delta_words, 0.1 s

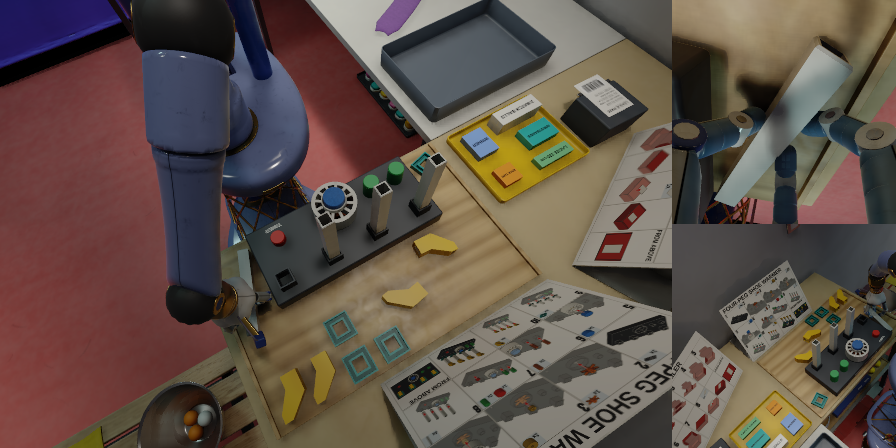R -234 696 122, -5 99 13, -98 -1 -22, 27, tips 0 -24 147, 17 11 145, -16 11 145. Base. Camera 726, -6 92 40, 100 6 0

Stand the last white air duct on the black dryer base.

R up 8 tipnear 1 ccw 1 tipright 1 close 15t500510497i496494498m504493498 B500500500
